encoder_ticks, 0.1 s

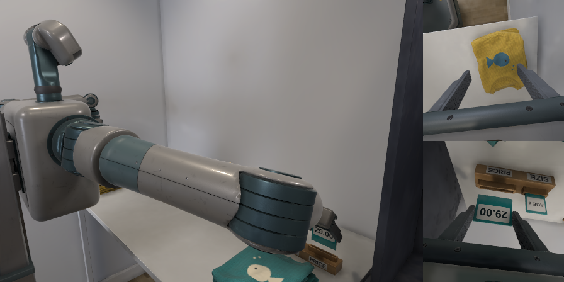R joints 77 81 -97 110 -137 37 55, 641 -518 115, 71 0 -70, 0 100 0, 79. L joints 76 101 -70 119 -84 95 18, 350 592 231, -1 0 -100, -1 100 0, 100. Torso joints 721. Base. Camera -114 -859 582, 64 73 -22, 75 -66 -2
2922,2965,939,3304,489,2468,2671,79,2915,3202,1253,3398,1091,3126,2257,100,721,0,0,2048

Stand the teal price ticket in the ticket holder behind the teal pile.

2906,2960,938,3297,467,2458,2690,76,2915,3202,1253,3398,1091,3125,2257,100,721,0,0,2048
